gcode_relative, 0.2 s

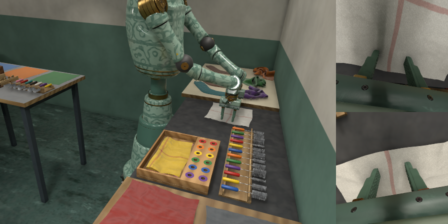R 449 -94 13, -1 -1 -100, -100 10 1, 50. L 467 86 13, -1 1 -100, -99 11 1, 50. Base. Camera 455 -1420 646, -24 87 -43, 96 28 5

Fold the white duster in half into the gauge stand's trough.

T1 G91 G1 X-0.2 Y0.0 Z-0.5 A0.0 B0.0 C0.0 S50.4
T2 G91 G1 X-0.1 Y-0.3 Z-1.7 A0.0 B0.0 C0.0 S50.5
